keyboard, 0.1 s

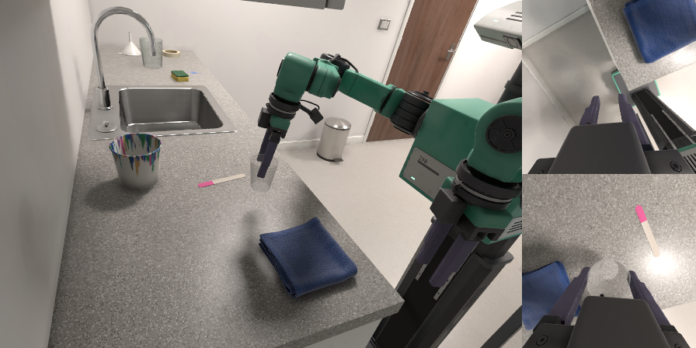R 49 380 633, -18 98 -1, -2 0 100, 62. L 301 334 310, 0 100 0, -3 0 100, 30. Camera 507, 7 54 84, 99 -12 0

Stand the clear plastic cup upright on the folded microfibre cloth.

R> d12 s18 x1
